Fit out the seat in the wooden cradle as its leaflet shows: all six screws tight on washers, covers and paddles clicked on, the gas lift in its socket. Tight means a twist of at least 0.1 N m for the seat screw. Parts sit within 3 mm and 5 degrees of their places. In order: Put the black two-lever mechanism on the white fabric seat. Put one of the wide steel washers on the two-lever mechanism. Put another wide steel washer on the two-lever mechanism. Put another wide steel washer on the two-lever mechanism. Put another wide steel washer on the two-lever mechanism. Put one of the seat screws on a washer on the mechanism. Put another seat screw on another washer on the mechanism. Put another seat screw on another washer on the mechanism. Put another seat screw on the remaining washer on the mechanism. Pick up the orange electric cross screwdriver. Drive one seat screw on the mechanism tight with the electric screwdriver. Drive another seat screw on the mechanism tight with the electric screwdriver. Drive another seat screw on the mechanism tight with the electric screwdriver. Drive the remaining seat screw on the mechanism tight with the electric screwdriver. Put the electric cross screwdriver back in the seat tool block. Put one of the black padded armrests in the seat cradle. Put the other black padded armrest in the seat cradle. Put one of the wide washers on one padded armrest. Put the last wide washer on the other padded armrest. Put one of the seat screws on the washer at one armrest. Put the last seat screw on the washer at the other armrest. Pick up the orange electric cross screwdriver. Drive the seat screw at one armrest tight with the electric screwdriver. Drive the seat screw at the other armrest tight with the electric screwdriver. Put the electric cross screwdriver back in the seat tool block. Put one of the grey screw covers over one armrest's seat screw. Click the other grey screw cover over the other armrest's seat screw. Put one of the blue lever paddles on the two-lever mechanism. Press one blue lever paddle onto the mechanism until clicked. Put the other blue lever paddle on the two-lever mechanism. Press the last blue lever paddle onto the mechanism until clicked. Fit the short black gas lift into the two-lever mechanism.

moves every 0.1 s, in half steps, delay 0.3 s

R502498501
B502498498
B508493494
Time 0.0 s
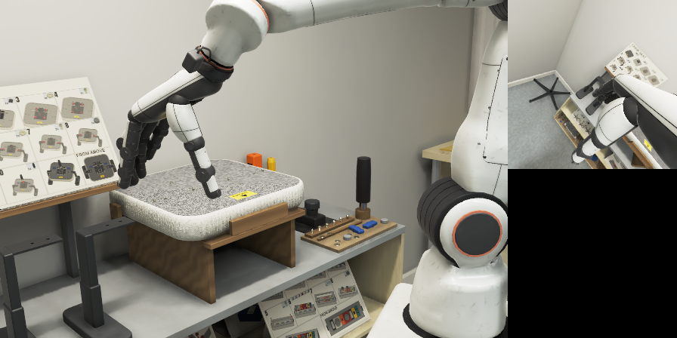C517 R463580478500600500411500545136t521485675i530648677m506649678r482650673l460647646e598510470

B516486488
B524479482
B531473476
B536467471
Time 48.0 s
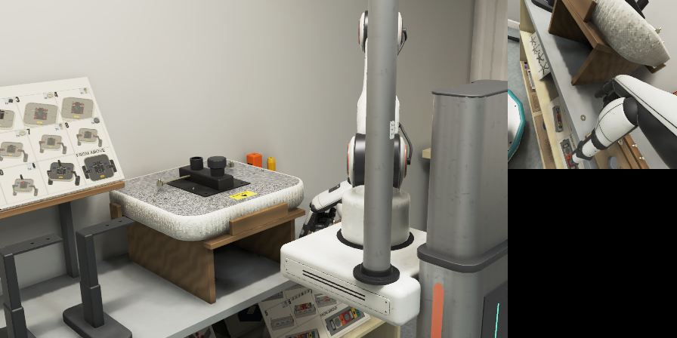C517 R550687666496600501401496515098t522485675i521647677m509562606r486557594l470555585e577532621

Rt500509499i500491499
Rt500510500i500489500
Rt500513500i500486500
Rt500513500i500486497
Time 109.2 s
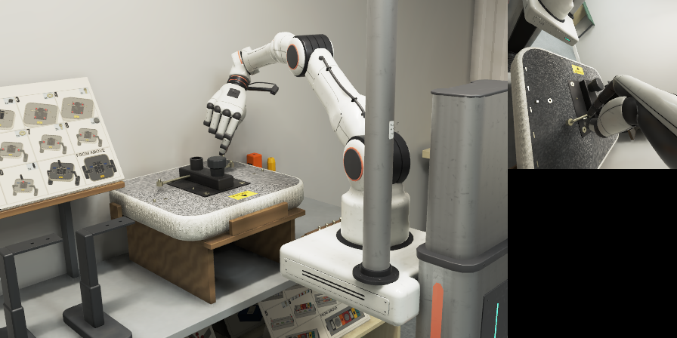C517 R470618684469595493490490401000t522553677i523581679m509563595r486559584l469558576e533548629

R492518501
hold
hold
hold
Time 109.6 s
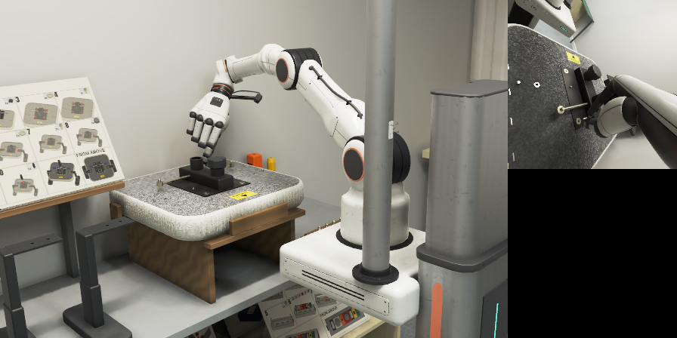C517 R461623684468594494490490401000t522553677i523581679m509563595r486559584l469558576e529554631

hold
hold
hold
hold
hold
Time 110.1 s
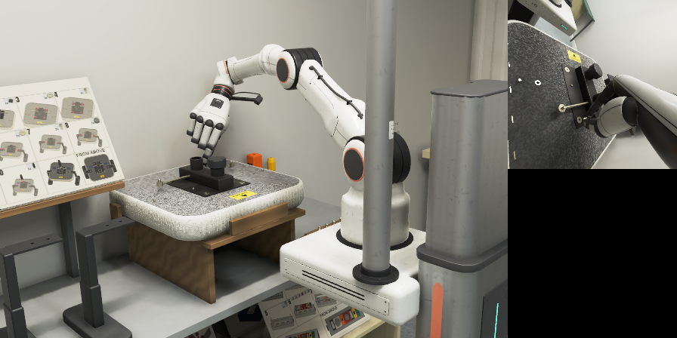C517 R461623684467594494490491401000t522553677i523581679m509563595r486559584l469558576e529554631

R504504498
R504510498
R501514498
R501512498
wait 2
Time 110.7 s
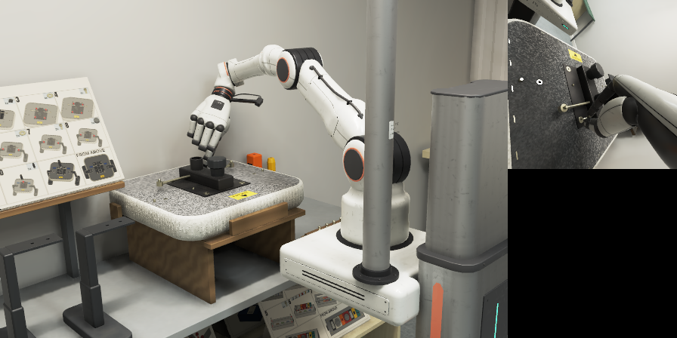C517 R462625684467594494490491401000t522553677i523581679m509563595r486559584l469558576e529554631

hold
R502500497
hold
R500500497
hold
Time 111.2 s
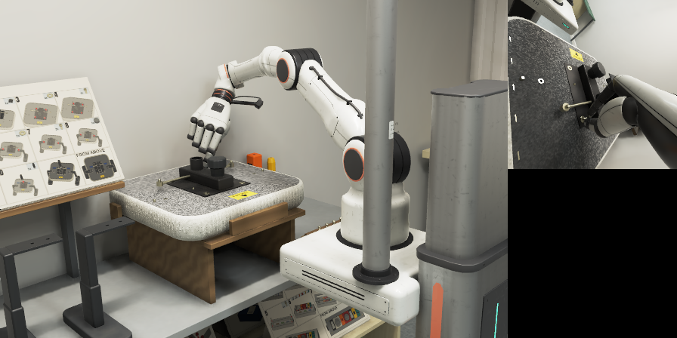C517 R462626684467594494490491401000t522553677i523581679m509563595r486559584l469558576e529554631

R501500498
R501498498
hold
hold
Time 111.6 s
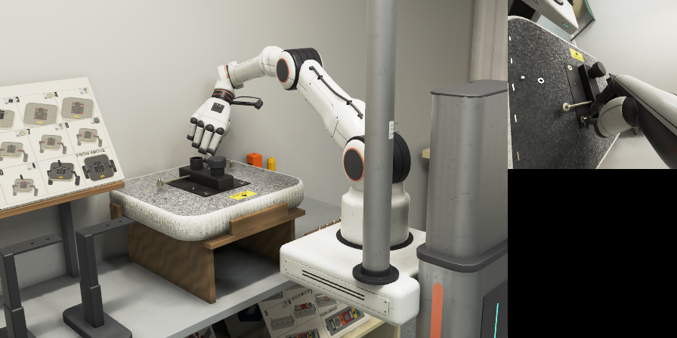C517 R462627684467594494490491401000t522553677i523581679m509563595r486559584l469558576e529554631

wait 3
R502496497
hold
R501496498
hold
hold
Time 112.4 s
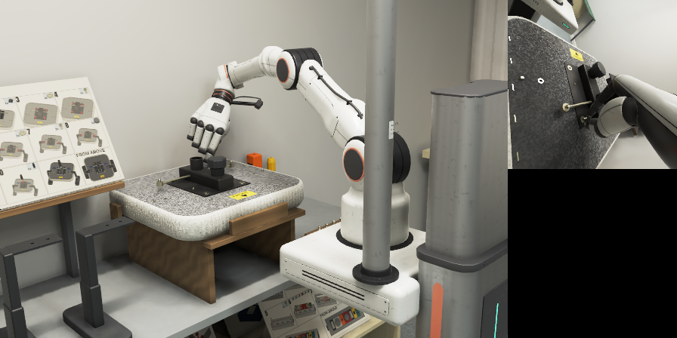C517 R462626684467594494490491401000t522553677i523581679m509563595r486559584l469558576e529554631

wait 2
R501496498
hold
R502498497
R504500498
R503502500
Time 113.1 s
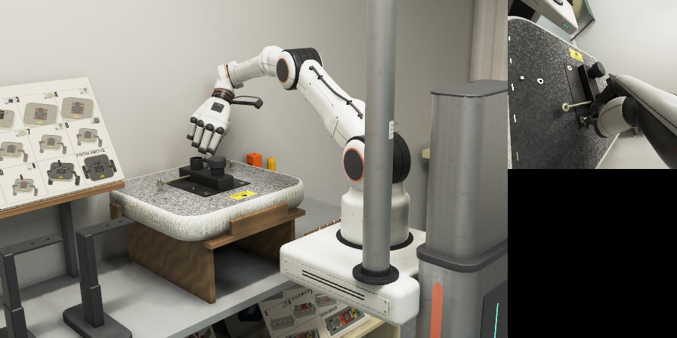C517 R461626684467594494490491401000t522553677i523581679m509563595r486559584l469558576e529554631

hold
hold
hold
R501500498
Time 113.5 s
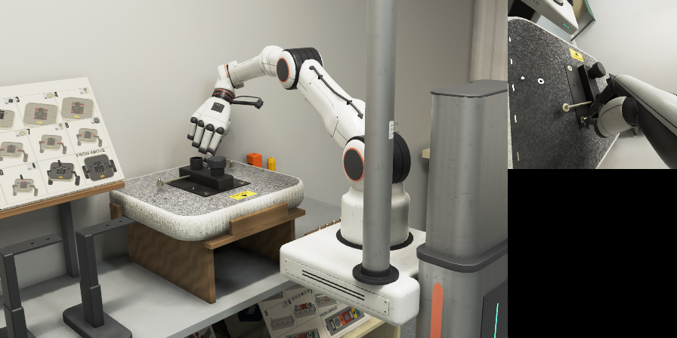C517 R462626684467594494490491401000t522553677i523581679m509563595r486559584l469558576e529554631

R501502498
hold
R501500496
R500500497
R501502498
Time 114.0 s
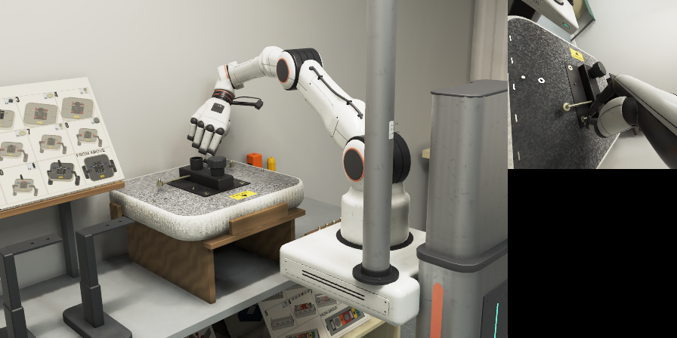C517 R462627684467594494490491401000t522553677i523581679m509563595r486559584l469558576e529554631

R503502500
R503504500
R501504498
hold
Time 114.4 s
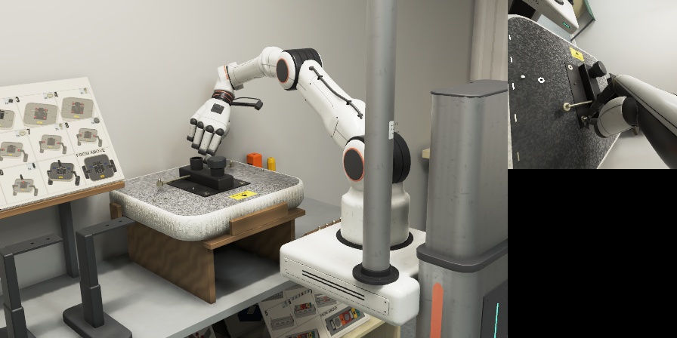C517 R461627684467594494490491401000t522553677i523581679m509563595r486559584l469558576e529554631

hold
hold
Rt500503500i500497499
Rt501500500i500499500
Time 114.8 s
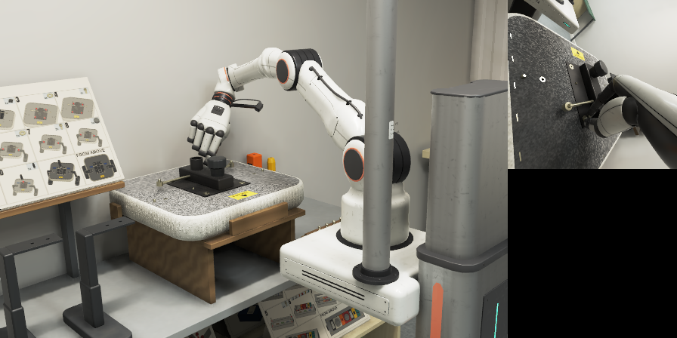C517 R462628684467594494490490401000t522553677i523581679m509563595r486559584l469558576e529554631

Rt500499500i500501500
Rt500499499i500502500
Rt500498500i500503500
Rt500497500i500503500
Rt500496500i499504500m500500503r500499503l500499502
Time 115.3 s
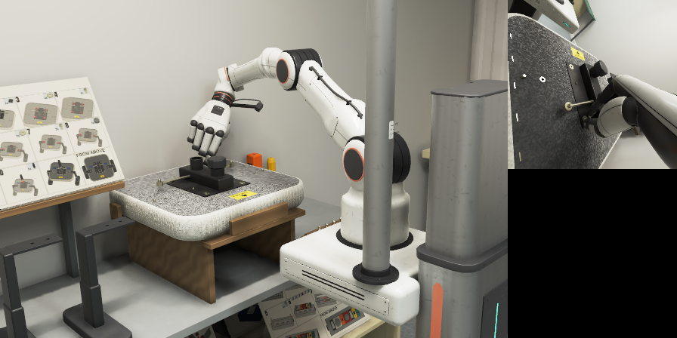C517 R462628684467594494490491401000t522552677i523581679m509563595r486559584l469558576e529554631

Rm500498505r500501504
Rm500498506r500501505l500499502
Rm500498505r500501504l500500502
R501492498m499500503l500500502
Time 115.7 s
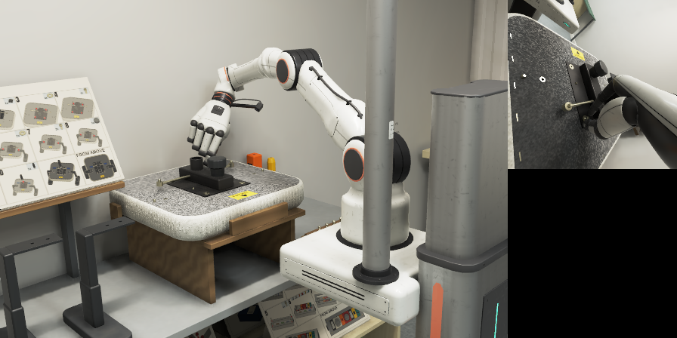C517 R462628684467594494490491401004t521548677i522585679m509563596r486558586l469557577e529554631

R501482498i500499499m499500503r500499502l501500502
R506470499m500501503r500499502l501500502
R511464498l500500502
R528458495m500501502r500499502l500500502
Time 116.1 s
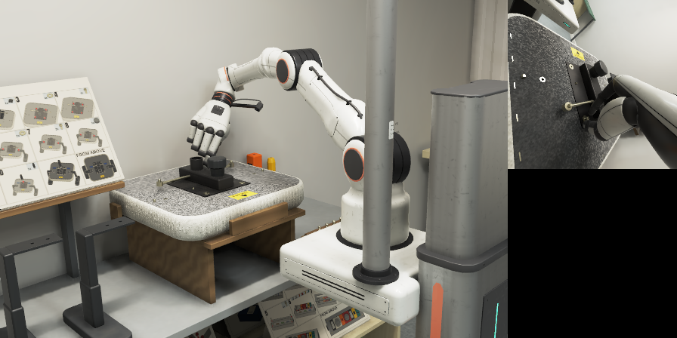C517 R462628684467594494490491401005t521547677i522586679m509561602r486560590l469557580e529554631

R552456493l500500502
R576456493r500499501
R594462496r500499501l501499501
R600474498l501499501
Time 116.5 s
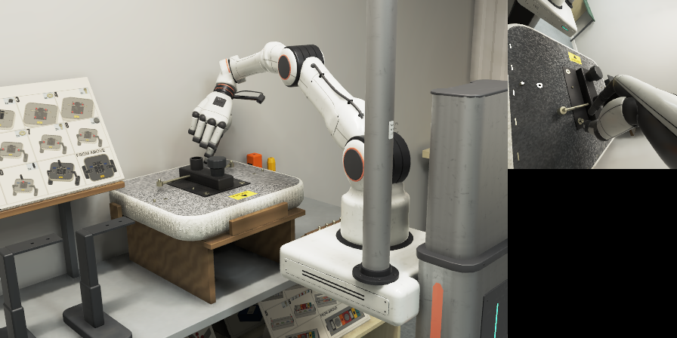C517 R464621684467594495490491401005t521547677i522585678m509561605r486558592l469557582e531551630

R603486500
R605502504l500499501
R605516508
R600530512
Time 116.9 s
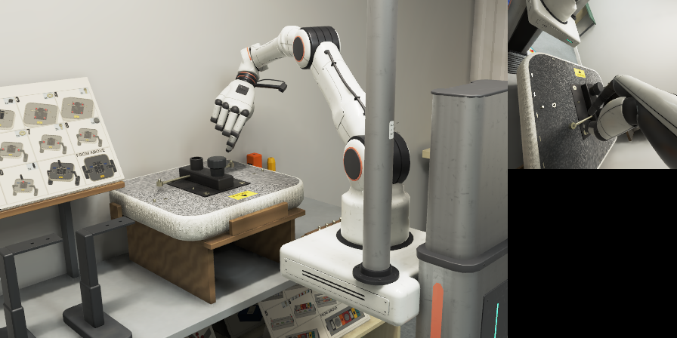C517 R483613684466594496490492401005t521547677i522585678m509562606r486557594l470556584e540539625

R596544514
R589558517498494496500
R581566521500486497500
R571572524501478496500
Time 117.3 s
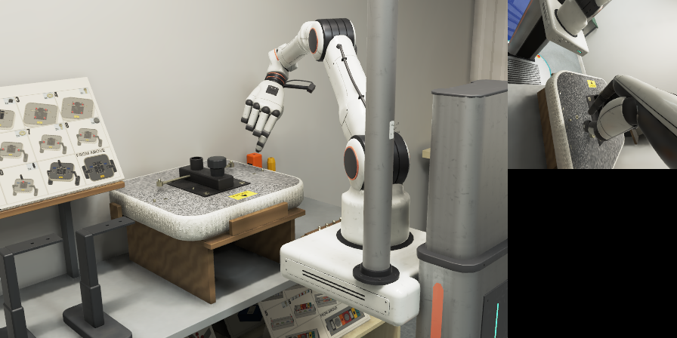C517 R507617687466594495490491401005t521547677i522585678m509562606r486557594l469555584e551537626

R566576525502472494500
R560582526505466493500
R557584526505464493500
R553586526503464495500
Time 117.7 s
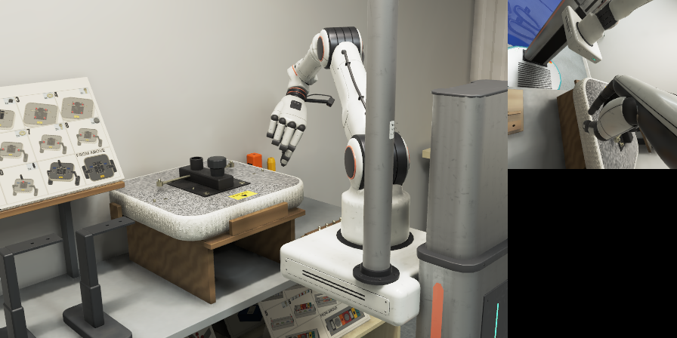C517 R522630691467594492499491400005t521547677i522585678m509562606r486557594l469555584e554543632

R550588526503466495500
R547590526506466495500
R545590527506464495500
R540586523505466496500
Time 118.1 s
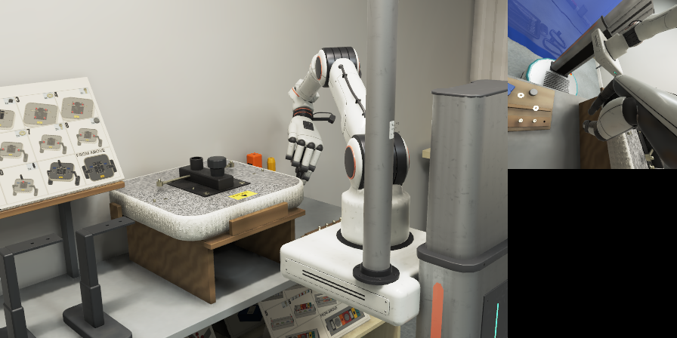C517 R536650697473595485527492404005t521547677i522585678m509562606r486557594l469555584e554560642

R535576520507470497500
R528558515507476497500
R519538511504484498500
R510520507504492498500
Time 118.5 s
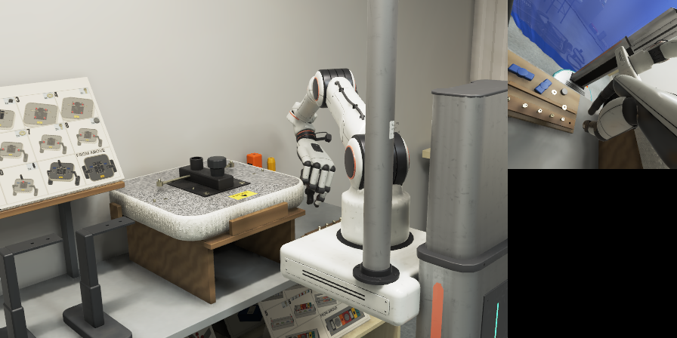C517 R545668702479596481548493412005t521547677i522585678m509562606r486557594l469555584e553570646

hold
hold
hold
hold
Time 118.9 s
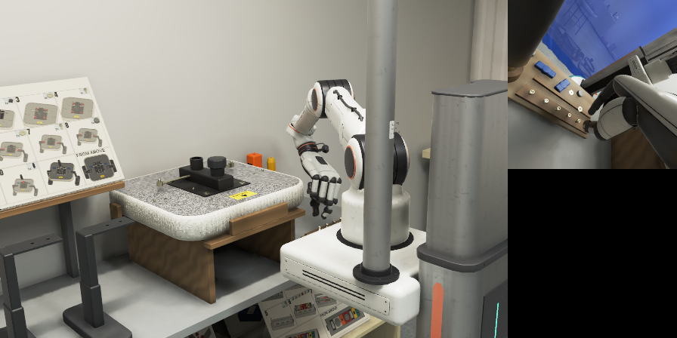C517 R550677705482596480559494419005t521547677i522585678m509562606r486557594l469555584e552576647

hold
hold
R500498497
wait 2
R500510497
R498524496
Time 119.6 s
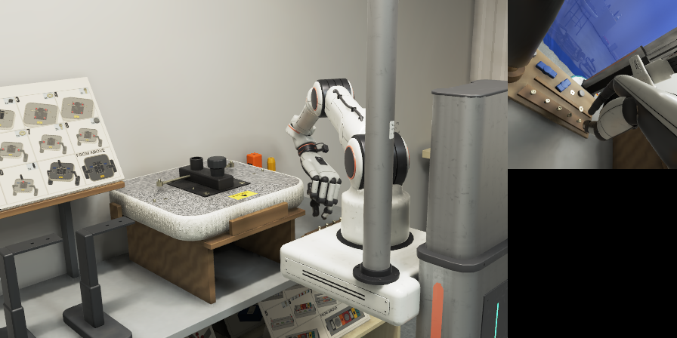C517 R550677705482597481559495419005t521547677i522585678m509562606r486557594l469555584e552576647

R499538494
R498542496
R500534497
R500518497
R501506498
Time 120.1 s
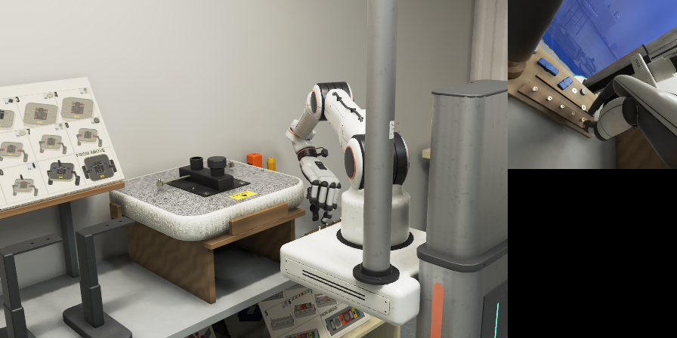C517 R549684705483597481559495419005t521547677i522585678m509562606r486557594l469555584e552581648

hold
hold
hold
Rt500505500i500496500
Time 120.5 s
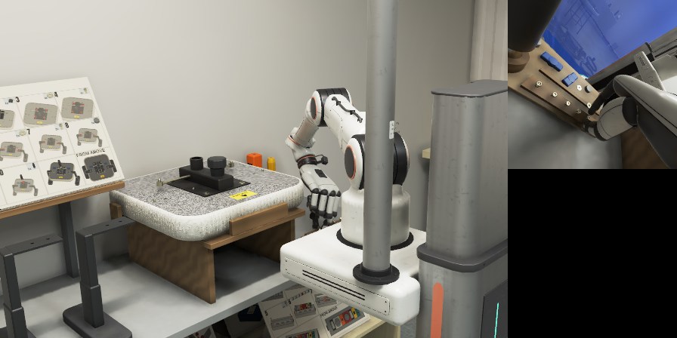C517 R549688705483597481559495419005t521547677i522585678m509562606r486557594l469555584e551582649

hold
Rt500505500
Rt500505500i501496500
Rt500501500i500499500
Rt500504499i500496499m500500498r500500498l501501499
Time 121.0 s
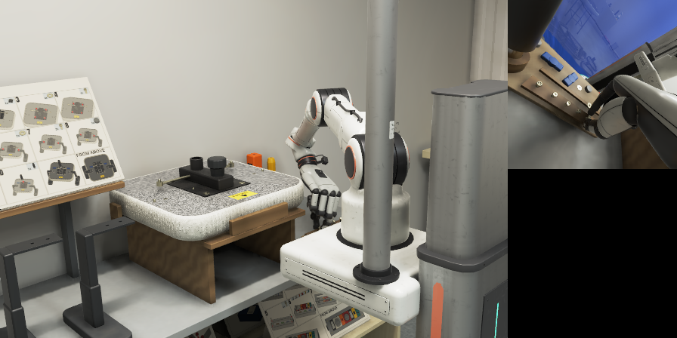C517 R549688705483597481559495419000t522552677i522582678m509562606r486557594l469555584e552582649

Rt500504498i500496498m500499495r500500496l501501496
Rt501506498i501494498r500500496
Ri501495499m500500495r500500496l501501496
Rm500500495r500500496l500501497
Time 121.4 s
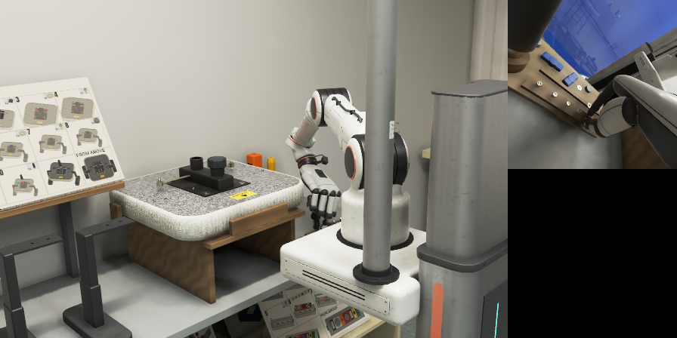C517 R549688705483597481559495419000t521553677i523581678m509562604r486557592l470556583e552582649

Rr500500496l500501497
R500492497m500500496r500501497l500501497
R500484497
R498476499m500501497r499502498
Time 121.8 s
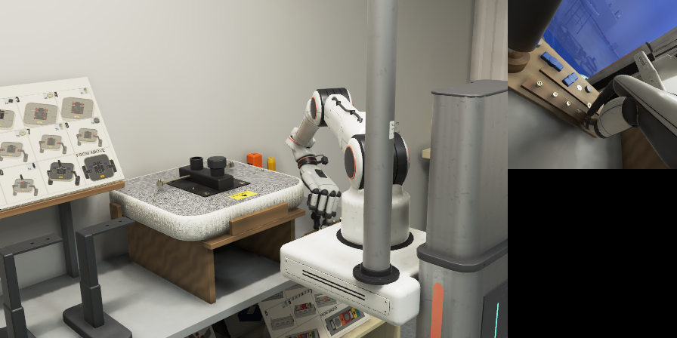C517 R549688705483597481559495419000t522553677i523581678m509561597r486557587l470557578e552582649

R498470499500498500500
R494462498500492500500
R486452500500482500500
R474442499498474499500
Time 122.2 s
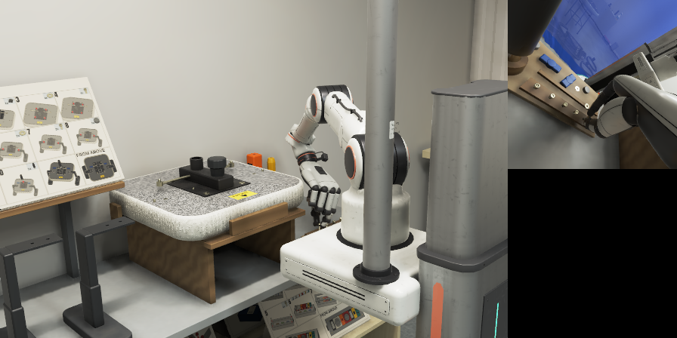C517 R549683705482597481559495420000t522553677i523581678m509562594r486559584l470558576e551579648

R465430497498468499500
R459426495498464499500
R453424496500462497500
R452426495500462497500
